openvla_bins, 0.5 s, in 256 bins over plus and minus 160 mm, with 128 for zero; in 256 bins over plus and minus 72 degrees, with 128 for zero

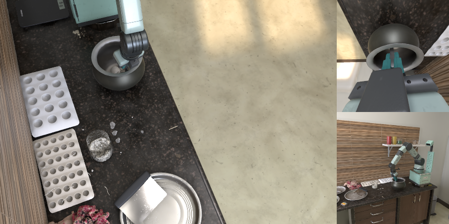R -160 -179 1300, -25 18 95, -82 48 -30, 10. Camera 1204, 4 -49 -87

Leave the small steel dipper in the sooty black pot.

128 130 131 128 128 128 3
